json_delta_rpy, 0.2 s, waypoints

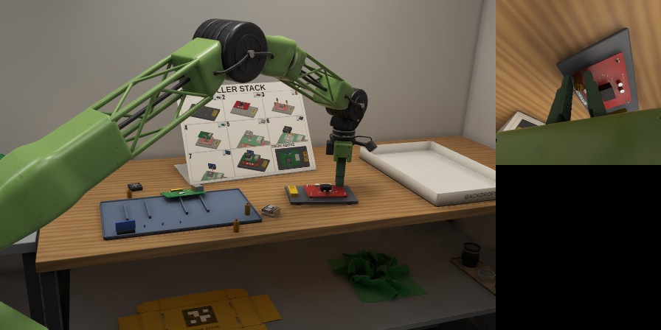R 1086 -226 844, -1 0 -100, -89 -45 1, 21. Base. Camera -244 -797 1402, 78 52 -33, 56 -83 2

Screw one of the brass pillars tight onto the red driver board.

{"arm": {"rotation": {"roll": 0.0, "pitch": 0.0, "yaw": -4.5}, "grip": 0.06}}
